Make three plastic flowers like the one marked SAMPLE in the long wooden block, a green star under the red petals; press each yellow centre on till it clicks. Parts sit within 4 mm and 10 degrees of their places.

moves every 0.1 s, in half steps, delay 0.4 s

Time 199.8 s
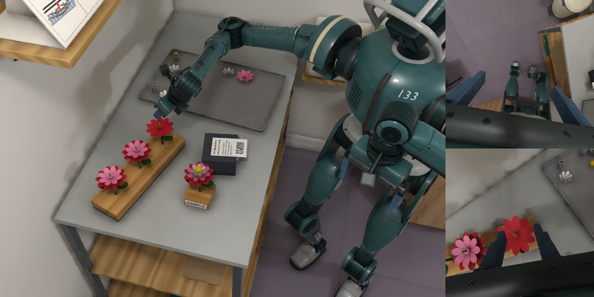C550 R453751506457582536565501576046e508712554 L574700389500600500433500574110e637673358

R567508587501522498500e564422551
R569510588501522498500
R567510587498522499500
R567512587498522499500
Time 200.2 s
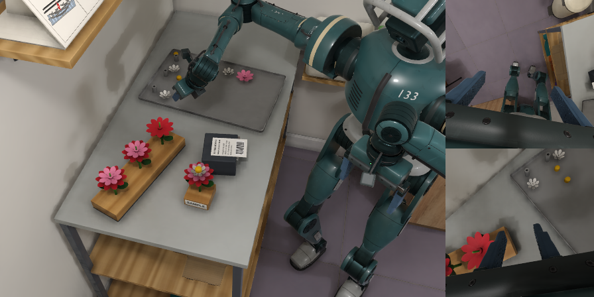C550 R467752525462582542575501566046e519697570 L574700389500600500433500574110e637673358

R567516587501522498500
R567518587501520498500e565450513
R566520585500520500500
R564524584500520500500
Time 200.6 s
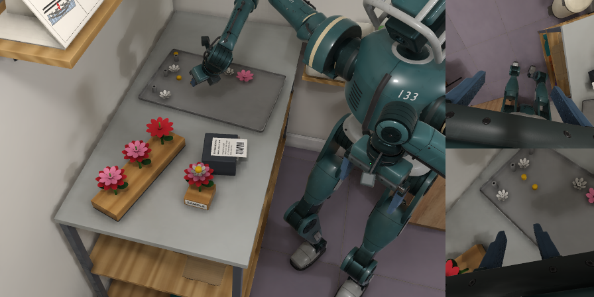C550 R481754544469582547585501553046e533681579 L574700389500600500433500574110e637674358

R564528584500518500500
R563532582500516500500e544476501
R563536580501516498500e537486503
R560544577500516500500e524496503
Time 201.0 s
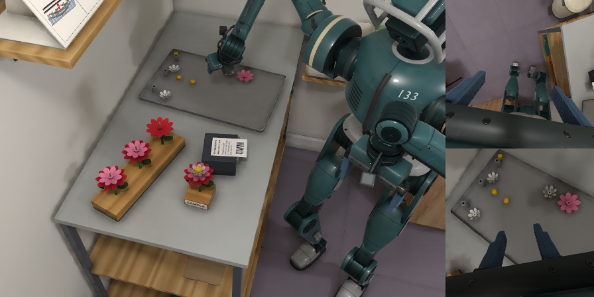C550 R496758562477583551592501540046e548669582 L574700389500600500433500574110e637673358

R557552574500514500500e511506505
R550560563500510500500e496518507
R539564550500508500500e486530510
R526558533e480534511
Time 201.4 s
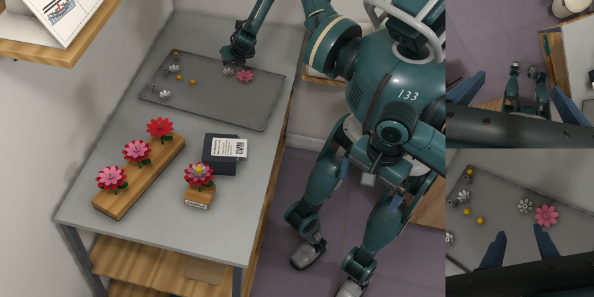C550 R509765580484583554596501528046e557663582 L574700389500600500433500574110e637674358

R514548517e479532508
R506536508e478528504
R503524503e485520502
R502512501e493512502
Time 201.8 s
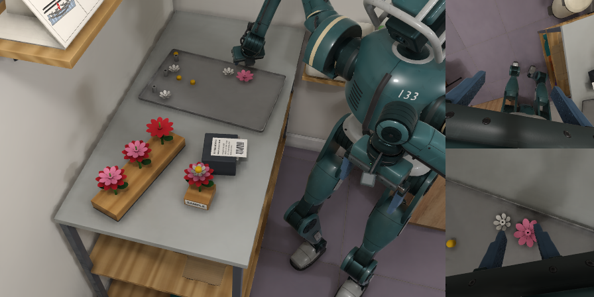C550 R520778594488583555598501520046e557666584 L574700389500600500433500574110e637674358

hold
R500500500
hold
hold
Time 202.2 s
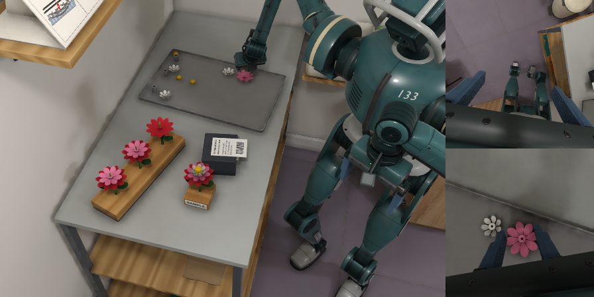C550 R521786597488583555598501519046e553672585 L574700389500600500433500574110e637674358

R498516499501500498474
R496530501
R494534498500500500500
R496528499
R500518500
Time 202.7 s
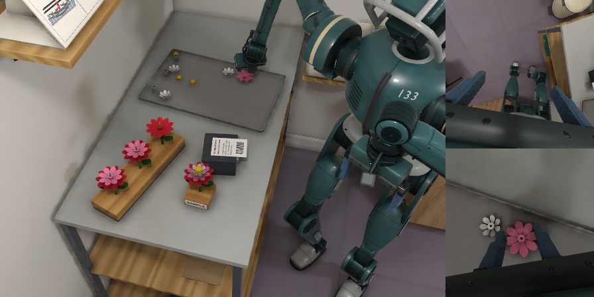C550 R521786596488583555598501519046e553672585 L574700389500600500433500574110e637673358

R500508500
R500504500
hold
R500500500
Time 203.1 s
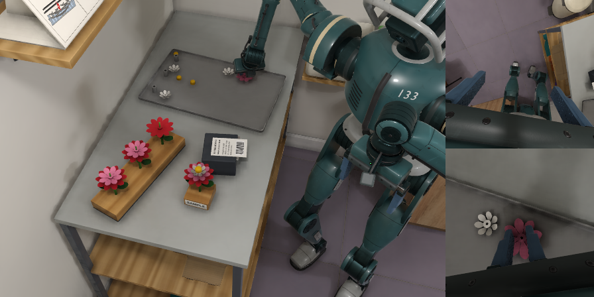C550 R521793596489583555598501519020e548677585 L574700389500600500433500574110e637673358

R500500500500500500480
hold
hold
hold
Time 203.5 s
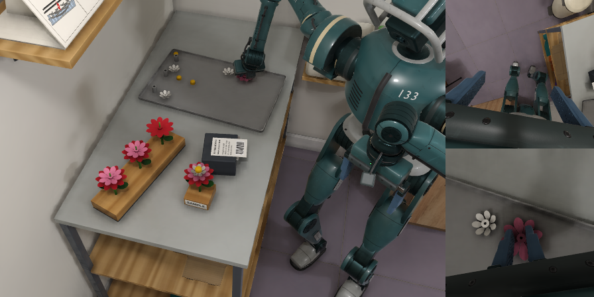C550 R521794596489582555598501519020e547678585 L574700389500600500433500574110e637673358

hold
hold
R500486500
R499470498
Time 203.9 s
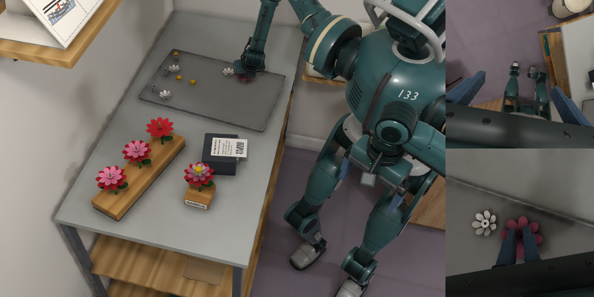C550 R521794596489582555598501519012e547678585 L574700389500600500433500574110e637673358

R494452492e535466502
R486440483500496500500
R471430466500490500500
R457428447500486500500
R445434433500484500500e509478492
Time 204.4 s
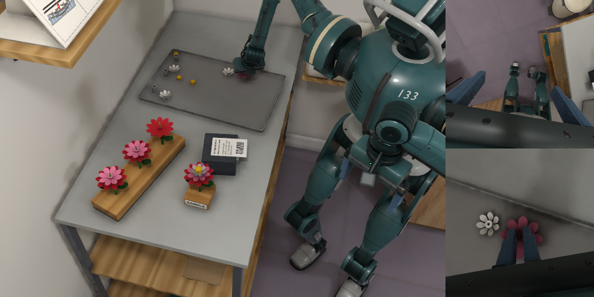C550 R520790596489582555598501519012e549676585 L574700389500600500433500574110e637673358

R439444425500480500500e495494494
R435454419500478500500e482506497
R431462416500476500500e469516499
R431468416500476500500e461524499
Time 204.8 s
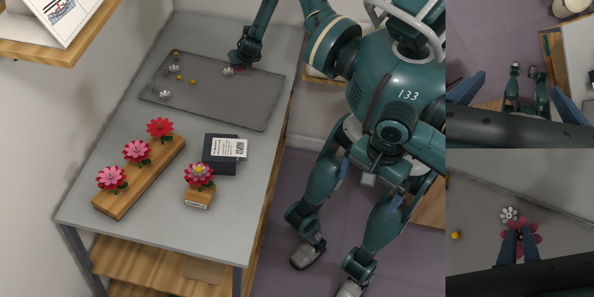C550 R514775587485583554596501527012e555667584 L574700389500600500433500574110e637673358

R430472414500474500500e455530497
R430474414500474500500e450536493
R429476411499472502500e448546493
R429480411499472502500
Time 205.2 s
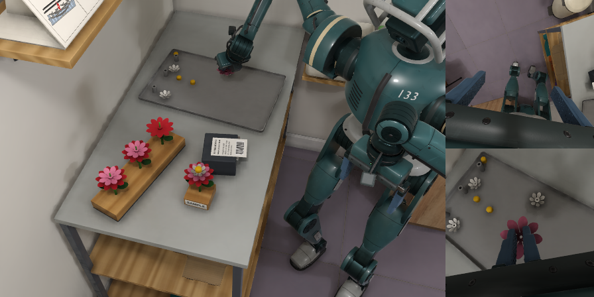C550 R500765570476583551591500542012e552668583 L574700389500600500433500574110e637673358

R429484411500474500500
R431486412500474500500
R431488412500474500500
R429490411499476502500
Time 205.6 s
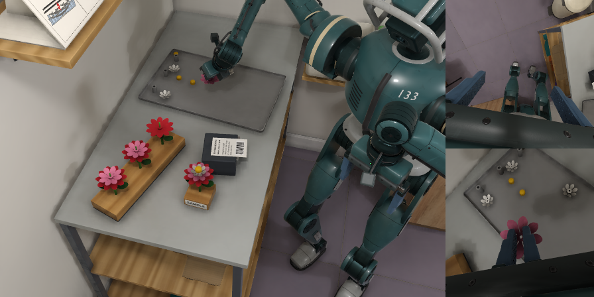C550 R483759549465582544579501561012e538678581 L574700389500600500433500574110e637673358

R429492410499478502500
R431494410500480500500
R431496412500482500500
R437500420499484502500
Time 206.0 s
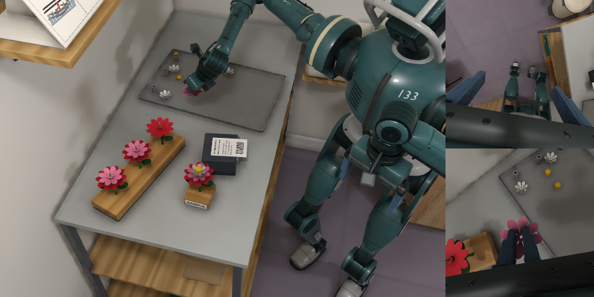C550 R470756532459583538568500573012e528687577 L574700389500600500433500574110e637673358

R448504432499488502500
R459504448
R468506461
R480508475e487510475
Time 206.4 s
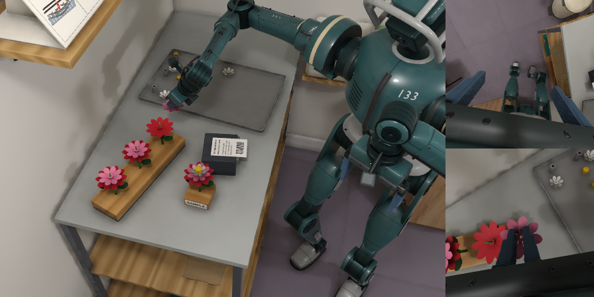C550 R455755513454583532557500582012e515703565 L574700389500600500433500574110e637673358

R491510487
hold
R498502499
hold
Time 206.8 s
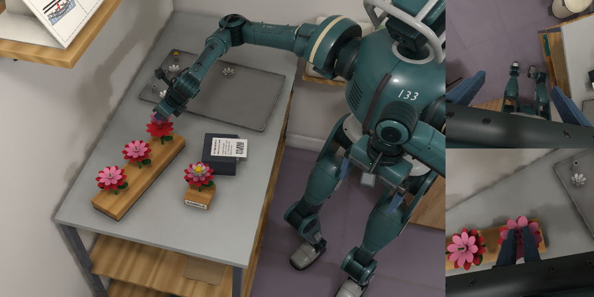C550 R447756502453583530554500584012e508712553 L574700389500600500433500574110e637673358

hold
hold
R500502500
R498504499
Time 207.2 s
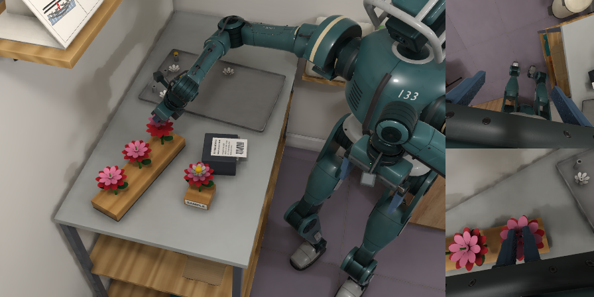C550 R446757502453583530554501584012e507712552 L574700389500600500433500574110e637673358

R498506499
R500508500
R500510500
R500510500
R500512500
R500512500
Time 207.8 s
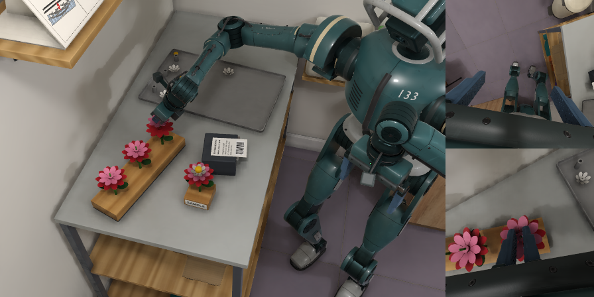C550 R446758502453583530554501584012e507713552 L574700389500600500433500574110e637673358

R500512500
R500510500
R500510500
R500512500
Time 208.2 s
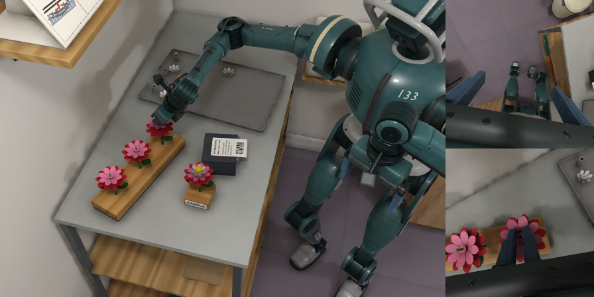C550 R446760502452583530554501584012e507713552 L574700389500600500433500574110e637673358

R500512500
R500510500
hold
hold
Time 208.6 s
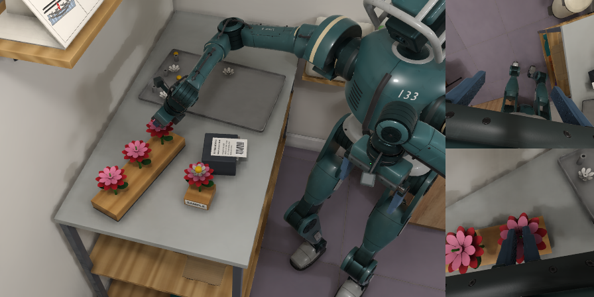C550 R446762502453583530554501584012e508714552 L574700389500600500433500574110e637673358

hold
R500502500
R500500500500500500514
R500500500500500500509
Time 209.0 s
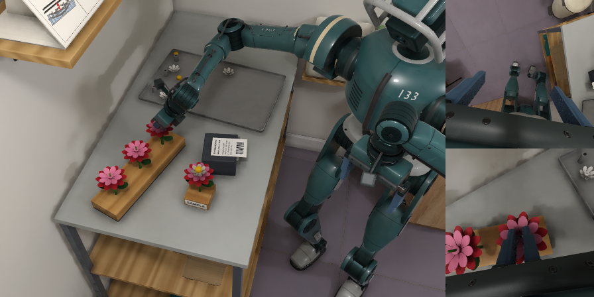C550 R446764502452582530554501584012e508714552 L574700389500600500433500574110e637673358

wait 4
R500498500
R500486500
R499472504
R487464523500498500500
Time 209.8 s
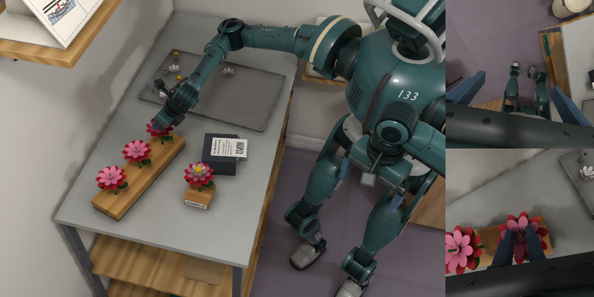C550 R446764502452582530554501584021e508714552 L574700389500600500433500574110e637673358

R471468548500496500535
R462480570500494500500
R461492586500492500500
R469502595500492500500
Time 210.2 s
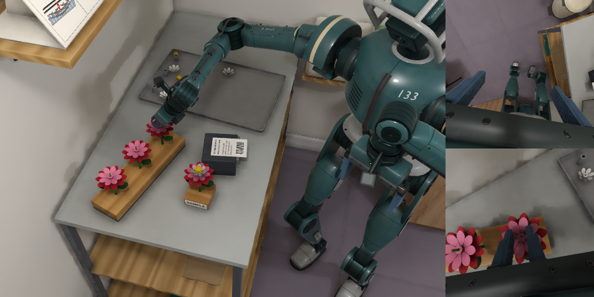C550 R446761502452583530554501584021e508714552 L574700389500600500433500574110e637673358

R477506597500490500500
R485510598500488500500
R491514598500488500500
R500520596500488500500
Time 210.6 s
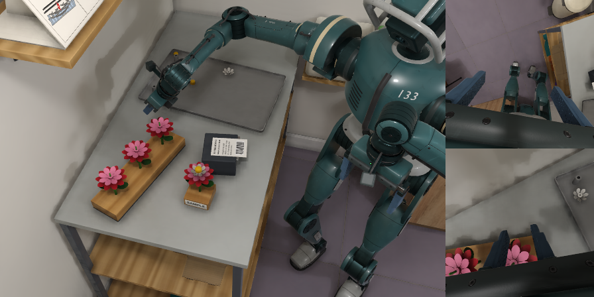C550 R439756516451582528551501586042e512707560 L574700389500600500433500574110e637673358

R506526596500488500500
R514534592500488500500
R519542587498488499500
R526552581498490499500
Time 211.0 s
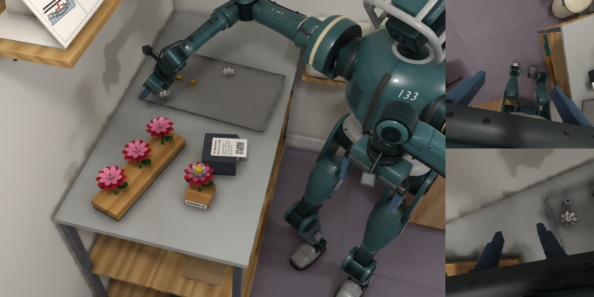C550 R435759536449582524544500590056e520697571 L574700389500600500433500574110e637674358

R527560571500490500500
R524566551500492500500
R517566534500494500500
R511556518
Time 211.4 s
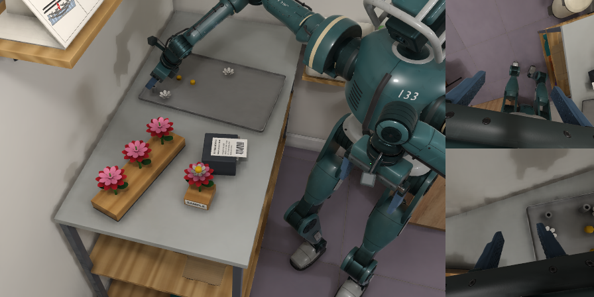C550 R438766556447583519535501594056e527687576 L574700389500600500433500574110e637674358

R506544508
R503528503
R501518502
hold
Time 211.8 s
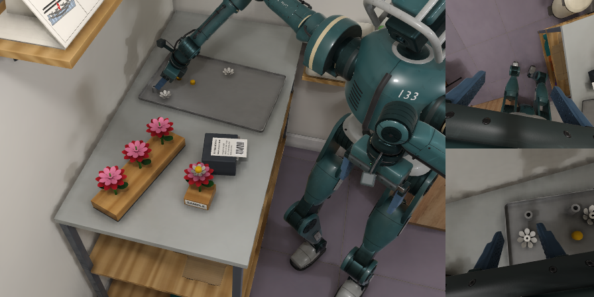C550 R442780568446583516530501596056e528686576 L574700389500600500433500574110e637673358

R501502498
hold
hold
R501516496500498500494
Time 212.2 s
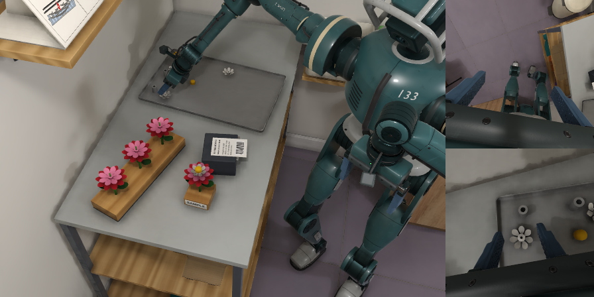C550 R443787569446583516529501596056e526689575 L574700389500600500433500574110e637673358

R502532494
R504536495
R502528499
R500518500
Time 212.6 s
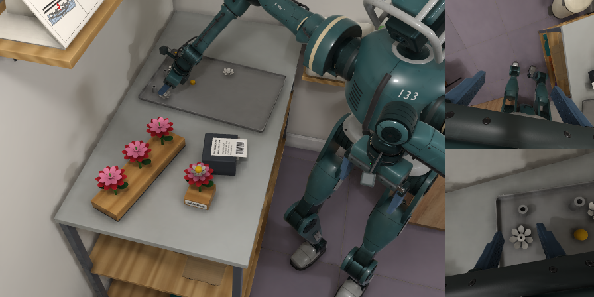C550 R443787569446583516529501596056e525690575 L574700389500600500433500574110e637673358

R500510500
hold
hold
hold
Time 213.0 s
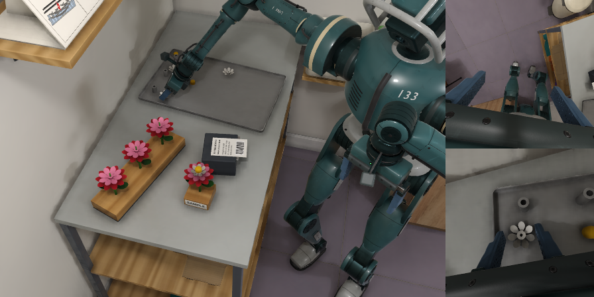C550 R444794568446583515528501596050e523694574 L574700389500600500433500574110e637673358

R500500500500500500460
R500500500500500500460
R500500500500500500460
R500500500500500500490
R500500500500500500490
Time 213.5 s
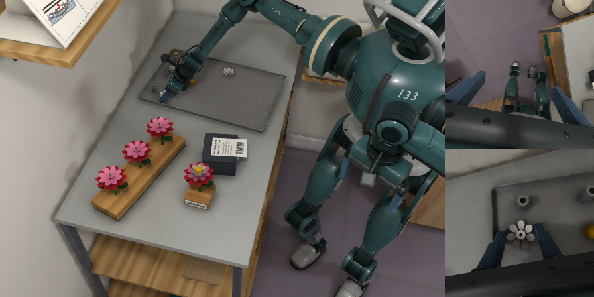C550 R444795568446583515529501596050e523694574 L574700389500600500433500574110e637673358

R500500500500500500490
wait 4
R500486500
R499472498
R498454491
R495442482500498500500e517476512
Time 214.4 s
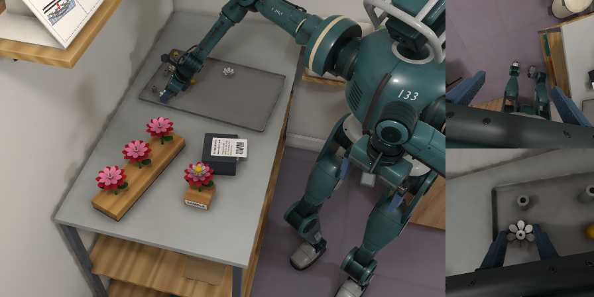C550 R444795568446583515529501596043e523694574 L574700389500600500433500574110e637673358

R491434462500496500500e519478512
R485432439500494500500
R480436423500492500500
R478448414500492500500
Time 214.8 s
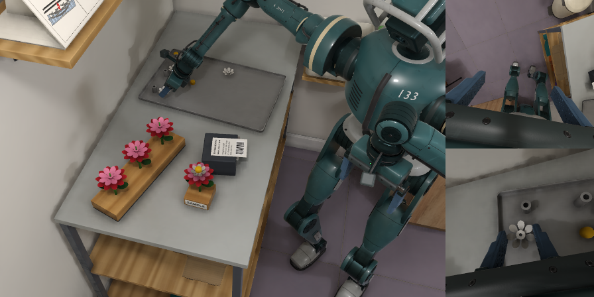C550 R444788567446583515528501596043e525691575 L574700389500600500433500574110e637673358

R476456407500492500500
R476462407500490500500
R477468403500490500500
R476472401500490500500
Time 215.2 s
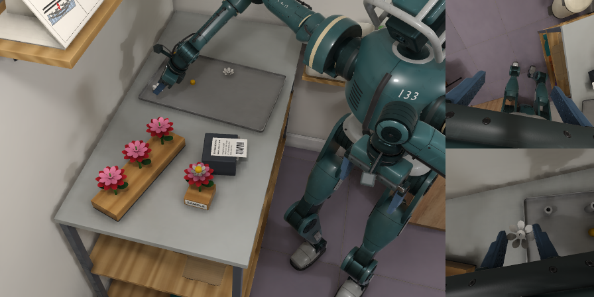C550 R440773554445582513524501597043e527688576 L574700389500600500433500574110e637673358

R473476402500488500500
R473476402500488500500
R474480400500488500500
R475482398500488500500
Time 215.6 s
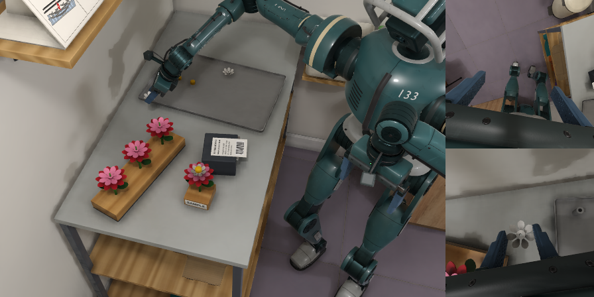C550 R435765533444583509517500599043e523693573 L574700389500600500433500574110e637673358

R475484398499490502500
R475486398499490502500e462536432
R475488398500490500500e464526426
R474488400500490500500
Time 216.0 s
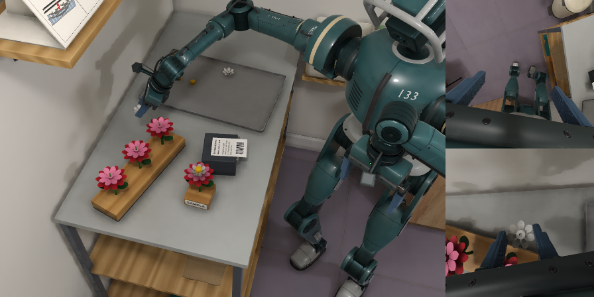C550 R429760509444583504507500600043e512707561 L574700389500600500433500574110e637673358

R475492398500490500500
R475494398499490502500
R476494399499492502500
R476496401499492502500
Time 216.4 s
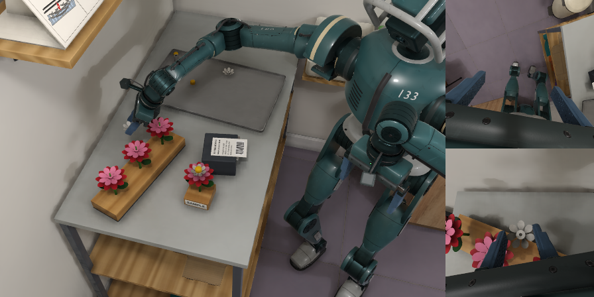C550 R424757487444583500500500600043e504714545 L574700389500600500433500574110e637673358

R477500409
R480502421500496500500
R485504439
R488506457
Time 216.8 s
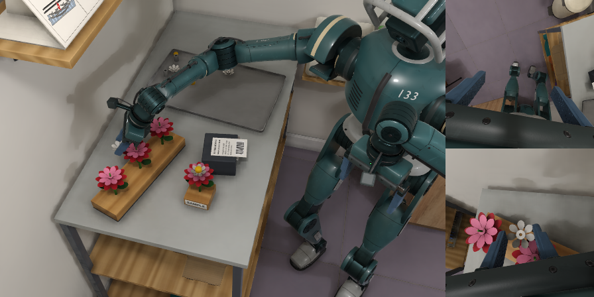C550 R419756468444583496494501600043e500716530 L574700389500600500433500574110e637673358

R493508475499500502500
R496508486
R497506495
hold
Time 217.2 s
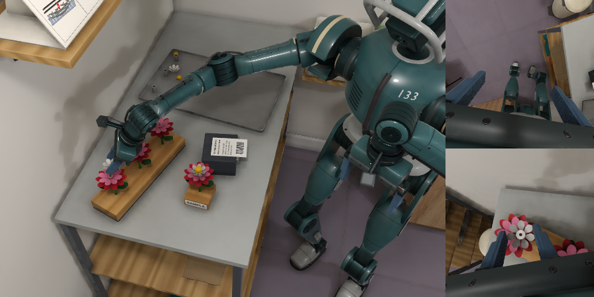C550 R416756453444583495491500600043e498716511 L574700388500600500433500574110e637673358

hold
hold
hold
R500502500
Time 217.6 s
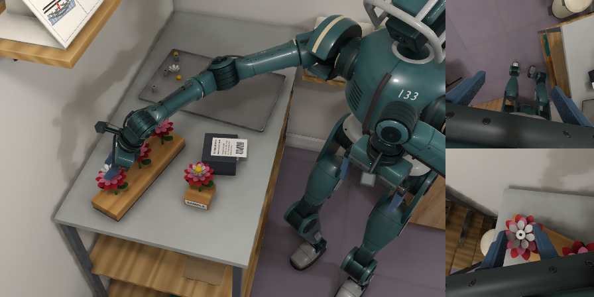C550 R415758450444583495491500600043e499716506 L574700389500600500433500574110e637673358

R500506500
R500508500
R500508500
R501510498
R501510498
R500510500
R499510502
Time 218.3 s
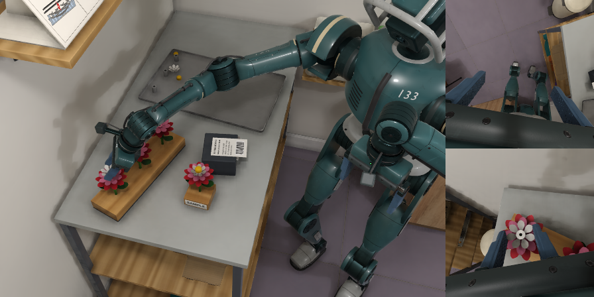C550 R415759450444583495491501600043e499716506 L574700389500600500433500574110e637673358

R500510500
R500508500
hold
hold
